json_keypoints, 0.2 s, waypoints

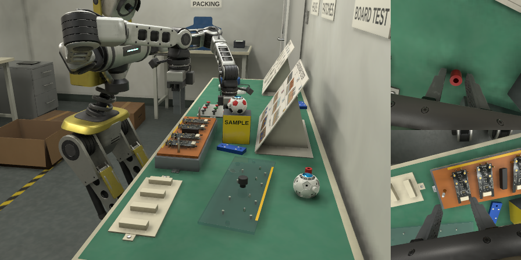R 380 -179 981, 0 0 -100, -20 98 0, 51. L 420 212 817, 0 0 -100, 32 -95 0, 35. Base. Camera 834 -1162 1291, -36 87 -33, 93 38 0
{"right": {"points": [380.0, -179.2, 1100.9, 386.8, -213.9, 980.9, 372.8, -144.4, 980.9]}, "left": {"points": [419.5, 212.6, 937.1, 428.3, 186.2, 817.2, 411.0, 238.3, 817.0]}, "base": [0.0, 0.0, 0.000]}

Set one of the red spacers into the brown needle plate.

{"right": {"points": [380.0, -179.4, 1100.9, 386.8, -213.9, 980.8, 372.7, -144.5, 980.9]}, "left": {"points": [419.7, 212.4, 937.0, 424.7, 197.6, 817.0, 415.1, 226.4, 816.9]}, "base": [0.1, 0.0, 0.000]}
